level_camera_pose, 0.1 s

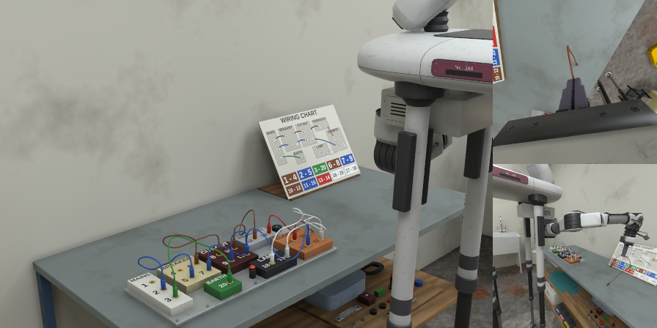R 526 511 1968, -3 100 -8, 97 1 -26, 2. Base. Camera 772, -1 30 95, 100 2 0
R632628742497600492597501474002 B500500500

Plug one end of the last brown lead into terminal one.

R630613738497600492597501474000
